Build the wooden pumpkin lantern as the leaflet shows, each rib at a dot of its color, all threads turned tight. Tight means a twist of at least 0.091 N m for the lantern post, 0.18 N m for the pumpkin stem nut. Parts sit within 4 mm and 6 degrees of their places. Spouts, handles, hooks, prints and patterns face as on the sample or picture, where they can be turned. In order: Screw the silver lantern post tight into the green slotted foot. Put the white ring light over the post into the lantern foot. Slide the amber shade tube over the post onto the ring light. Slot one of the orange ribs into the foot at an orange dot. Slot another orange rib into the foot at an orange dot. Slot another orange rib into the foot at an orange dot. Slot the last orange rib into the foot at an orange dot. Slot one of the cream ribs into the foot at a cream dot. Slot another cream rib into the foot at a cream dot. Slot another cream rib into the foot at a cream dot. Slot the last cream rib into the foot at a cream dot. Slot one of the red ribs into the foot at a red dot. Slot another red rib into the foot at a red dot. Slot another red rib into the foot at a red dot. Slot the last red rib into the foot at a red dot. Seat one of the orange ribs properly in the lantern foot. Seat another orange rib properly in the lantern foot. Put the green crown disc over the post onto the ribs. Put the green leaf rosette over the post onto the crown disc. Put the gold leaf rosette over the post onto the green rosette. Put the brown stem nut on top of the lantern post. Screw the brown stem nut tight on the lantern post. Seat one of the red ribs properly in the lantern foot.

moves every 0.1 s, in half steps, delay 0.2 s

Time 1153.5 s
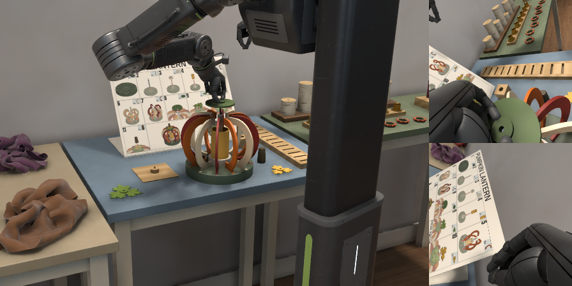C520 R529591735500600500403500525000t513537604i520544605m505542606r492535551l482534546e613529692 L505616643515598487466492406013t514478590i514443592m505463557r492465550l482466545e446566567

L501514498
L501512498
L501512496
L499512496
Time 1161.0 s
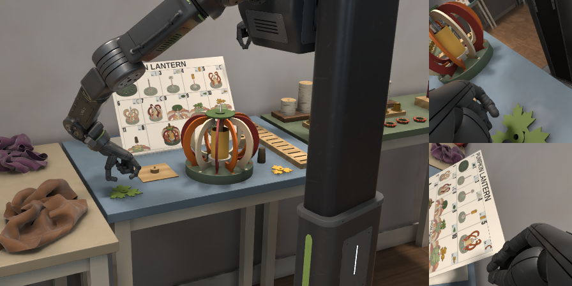C520 R529591735500600500403500525000t513537604i520544605m505542606r492535551l482534546e613529692 L439660604507599484408500461019t514483590i514438591m505463563r492466555l482467550e447570560

L501540496
L503526497
hold
hold
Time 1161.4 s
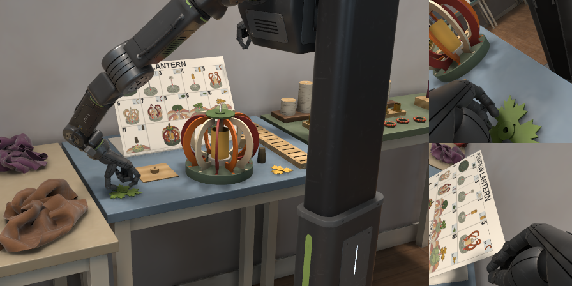C520 R529591735500600500403500525000t513537604i520544605m505542606r492535551l482534546e613529692 L439667603507598484408500460019t514483590i514438591m505463563r492466555l482467550e452574567

hold
Lt500497500i500502500
Lt500495500i500505500
hold
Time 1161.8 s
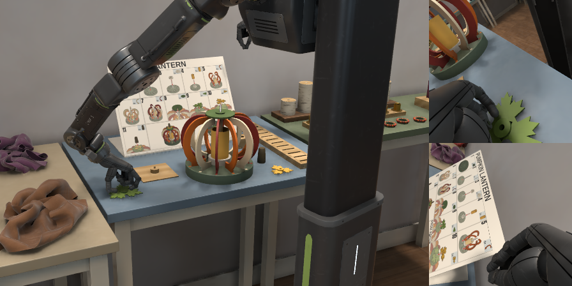C520 R529591735500600500403500525000t513537604i520544605m505542606r492535551l482534546e613529692 L439668603507598484408500460019t514483590i514438591m505463563r492466555l482467550e454575570

Li500504500
Li500504500
Lt500499500i500504500
Lt500498500i500500501
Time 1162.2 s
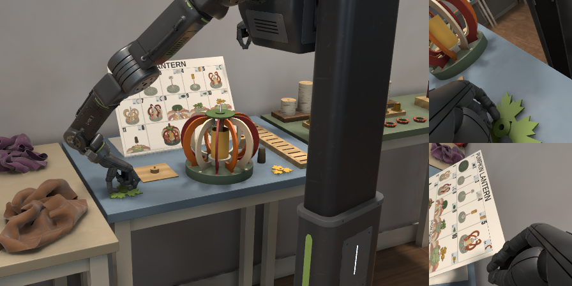C520 R529591735500600500403500525000t513537604i520544605m505542606r492535551l482534546e613529692 L439668603507598484408500460012t514478590i514443591m505463563r492466555l482467550e454575570

Lt501497500
Li500498500
Lt500500499i500503499m500500499l500500499
Lt500499499i501505498m500500497r500500497l500500498
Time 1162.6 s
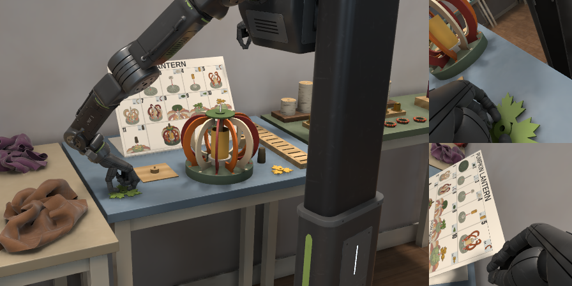C520 R529591735500600500403500525000t513537604i520544605m505542606r492535551l482534546e613529692 L439668603507598484408500460010t514476590i515445591m505464562r492466555l482467550e454575570

L502494499l501500498
L501488498t500498500i501503500m500500497l501500498
L501478498t500498500m500500497r500500498l501500498
L501468496i500501500r500500498e467476461
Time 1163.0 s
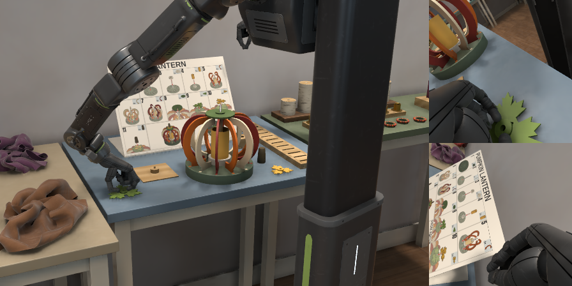C520 R529591735500600500403500525000t513537604i520544605m505542606r492535551l482534546e613529692 L439668603507598484408500460009t515476590i515446590m505464560r492466553l482467549e454575570

L501462496t500497499i500502499
L503460497r500499499l500499499
L503470497
hold
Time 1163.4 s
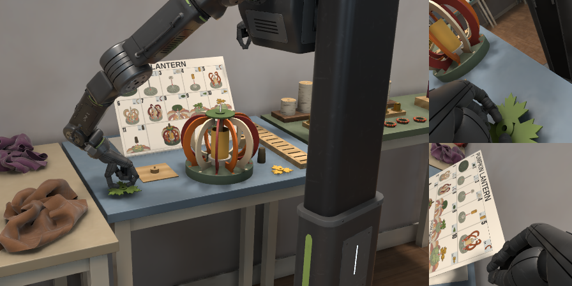C520 R529591735500600500403500525000t513537604i520544605m505542606r492535551l482534546e613529692 L439665603506598484408500460008t515476590i515447591m505463557r492466551l483467547e450572564

Li500502500
hold
hold
Li500503499
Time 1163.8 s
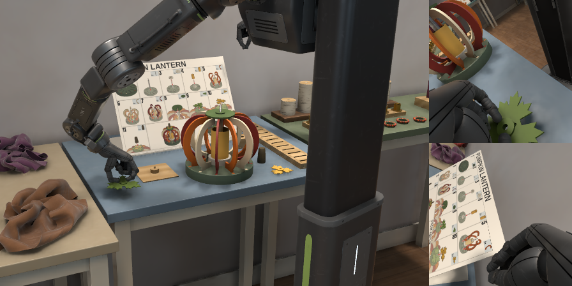C520 R529591735500600500403500525000t513537604i520544605m505542606r492535551l482534546e613529692 L439661603507598484408500460008t514475590i515447591m505464557r492465551l482466546e447569560

hold
hold
L518480509500498500500
L535460523500496500500
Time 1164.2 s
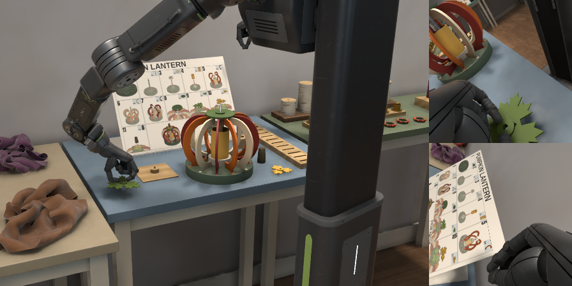C520 R529591735500600500403500525000t513537604i520544605m505542606r492535551l482534546e613529692 L439661603507598484408500460007t514475590i515447592m505464557r492465551l482466546e447569560

L558434538501494498500
L573416548501490498500
L586404556501488496500
L593398560501488496500t501497499e475460480
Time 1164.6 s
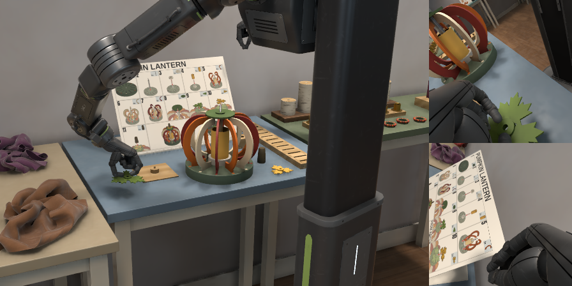C520 R529591735500600500403500525000t513537604i520544605m505542606r492535551l482534546e613529692 L443657606507598484409500459007t514475590i515447592m505464557r492465551l482466546e445567556

L594396563502488494500t501496499i501504499e478462491
L596394563502488494500i501504498m500499499r499500499l500500499e480464503
L596394563502488494500t501495499i501505498m500499498r499499498
L596394563501488496500
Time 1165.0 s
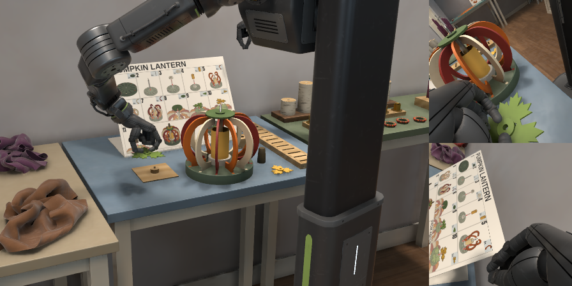C520 R529591735500600500403500525000t513537604i520544605m505542606r492535551l482534546e613529692 L456642615509598485411501453007t515475590i515447592m505464557r492465551l482466546e440560552

L594396563501488496500t501495498m500500498l500499499
L596398563501488496500r500500499
L599406566502488494500
L607418570502488494500e501490567
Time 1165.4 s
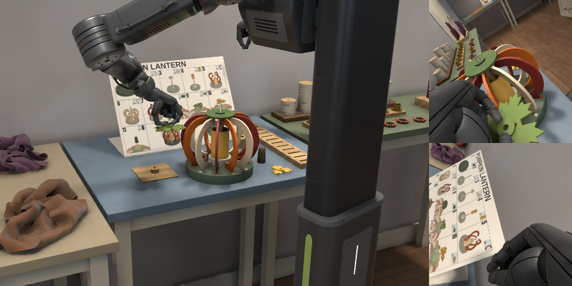C520 R529591735500600500403500525000t513537604i520544605m505542606r492535551l482534546e613529692 L471625626511598486415502448008t515475591i515447592m505463555r491465549l482466545e438556554

L613438577502488494500t500496498i500503498
L620458581501486496500t500497499i500503499m500500501r500500501
L622478581503486497500m500500502l500501501
L619492578503488497500
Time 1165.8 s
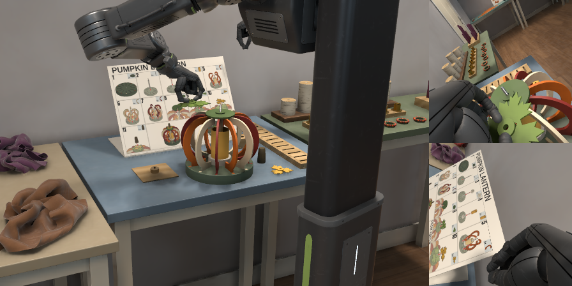C520 R529591735500600500403500525000t513537604i520544605m505542606r492535551l482534546e613529692 L487612637514598487418504443008t515475591i515447592m505463554r491465549l482465544e438554563

L601500567503490497500r500500501
L579502552t501496498i501504498
L549502531502494499500t501495498e523506544
L525500514i501505498m500500499r500500499l501500499e512500524
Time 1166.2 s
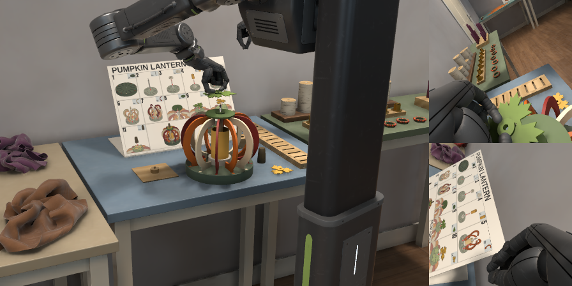C520 R529591735500600500403500525000t513537604i520544605m505542606r492535551l482534546e613529692 L505610650517598488422506437008t515475591i515447592m505463556r491465550l482466545e443557577

Li501504498
Lt500497499
Lm500500501r500500501l500500501
hold
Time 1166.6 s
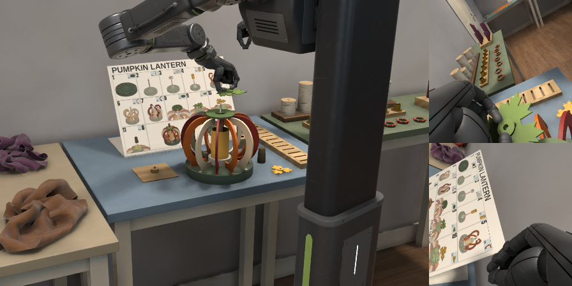C520 R529591735500600500403500525000t513537604i520544605m505542606r492535551l482534546e613529692 L511610654517598490424507436008t515475591i515447592m505463556r491465549l482466545e446558583

Li500503499
hold
hold
hold
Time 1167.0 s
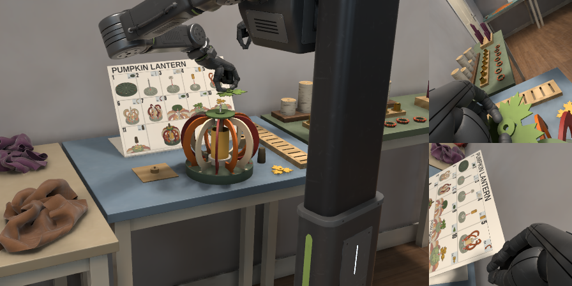C520 R529591735500600500403500525000t513537604i520544605m505542606r492535551l482534546e613529692 L512610654517598490424507436008t514475591i515447592m505463556r492465550l482466545e446558583

L499500496
L497500495
hold
hold
hold
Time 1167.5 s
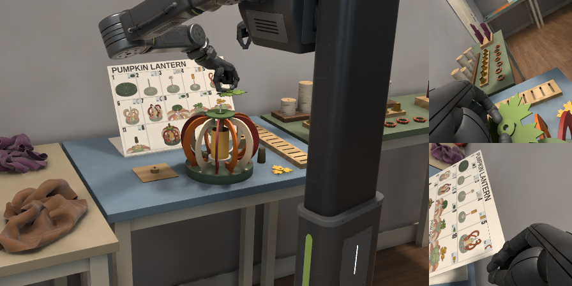C520 R529591735500600500403500525000t513537604i520544605m505542606r492535551l482534546e613529692 L511610654518598490424507436008t514475591i515447592m505463556r492465550l482466546e446558583

L491504481499500502500
L481508465
L471512450497500503500
L466514446497500503500
L470516452497500503500
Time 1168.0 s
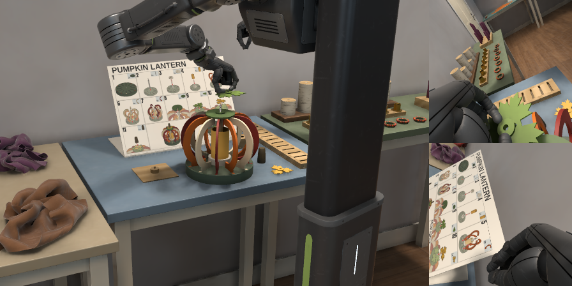C520 R529591735500600500403500525000t513537604i520544605m505542606r492535551l482534546e613529692 L510611652517598490424506435008t514475591i515447592m505463556r491465550l482466546e445558581

L479518465497500503500
L488514478
hold
L497504495
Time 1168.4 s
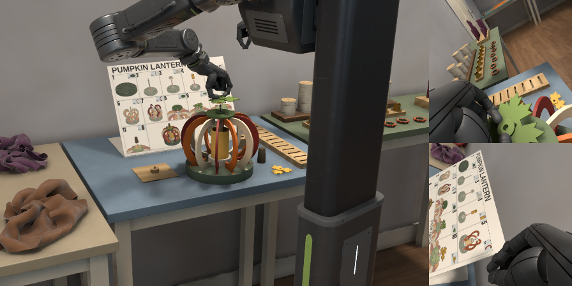C520 R529591735500600500403500525000t513537604i520544605m505542606r492535551l482534546e613529692 L506613645515598488424504435008t514475591i515447592m505463556r492465550l482466546e443558574

hold
hold
hold
L501500496
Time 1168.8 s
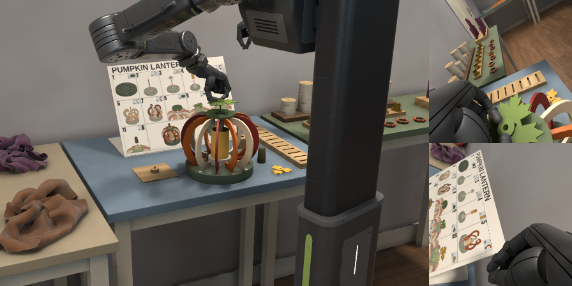C520 R529591735500600500403500525000t513537604i520544605m505542606r492535551l482534546e613529692 L505615644515598487424503435008t514475591i515447592m505463556r491465550l482466546e442558573

L501504496
L501508496
L501510498
L501512498
L501512498
L501512496
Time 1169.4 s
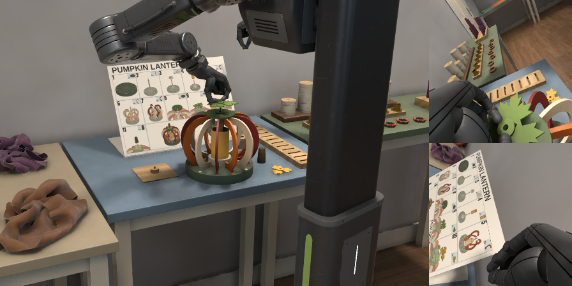C520 R529591735500600500403500525000t513537604i520544605m505542606r492535551l482534546e613529692 L505616644515598487424503435008t514475591i515447592m505463556r492465550l482466546e443558573

L501512496
L501514496
L501514498
L499514498
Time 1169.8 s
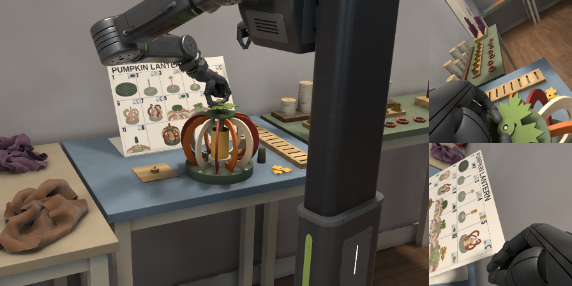C520 R529591735500600500403500525000t513537604i520544605m505542606r492535551l482534546e613529692 L505618644515598487424503435008t514475591i515447592m505463556r492465550l482466546e443559573

L499514496
L501512496
L501508496
hold
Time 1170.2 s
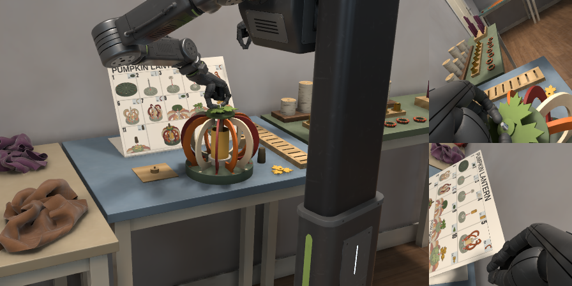C520 R529591735500600500403500525000t513537604i520544605m505542606r492535551l482534546e613529692 L505620644515598487424503435008t514475591i515447592m505463556r491465550l482466546e444561573

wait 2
Lt501498499i500502499
Lt500499500i500501500
Lt500501500i500499500
Lt500502500i500498500
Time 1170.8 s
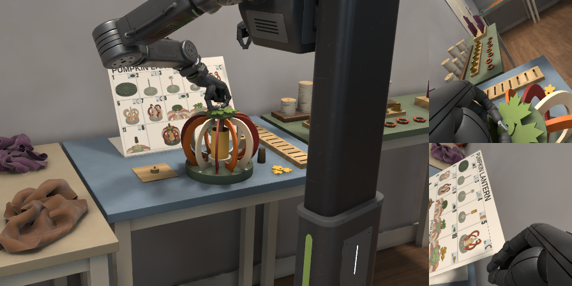C520 R529591735500600500403500525000t513537604i520544605m505542606r492535551l482534546e613529692 L505621644515598487424503435008t515475591i515447592m505463556r491465550l482466546e444561573

Lt500503500i500497500
Lt499504500i499495500m500500501
Lt499507501i499493500m500501503r500500502l500501502
Lt499505500m500501504l500501503
Lt500504500m500500504l500501503
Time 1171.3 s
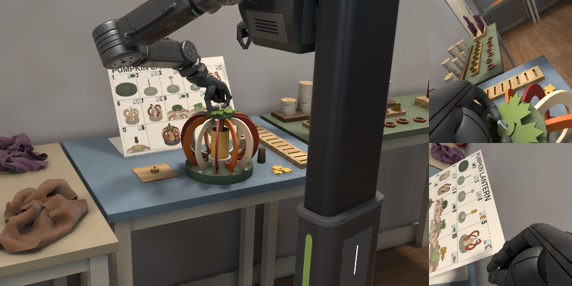C520 R529591735500600500403500525000t513537604i520544605m505542606r492535551l482534546e613529692 L505621644515598487424503435013t514479591i514443592m505463557r492465550l482466546e444561573

Lm500500503r500500502
Ll501500501
Ll501500501
Lr500500501
Ll500500501
